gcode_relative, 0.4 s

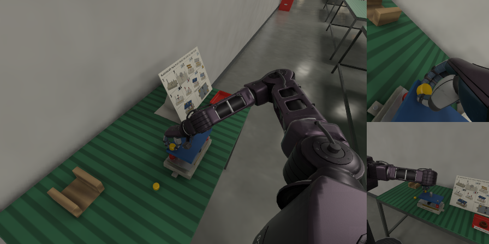R 432 -296 926, 0 0 -100, 100 -6 0, 16, tips 14 26 104, 20 54 105, 5 55 105, -9 36 47, -18 35 42. Base. Camera 226 103 1493, 28 -67 -69, -90 -43 5

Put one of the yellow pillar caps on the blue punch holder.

G91 G1 X0.2 Y0.1 Z2.4 A0.0 B0.0 C0.0 S1.3
M100 (thumb) -2.6 -15.3 9.7
M100 (index) 1.0 8.5 3.4
M100 (middle) -0.2 9.4 5.1
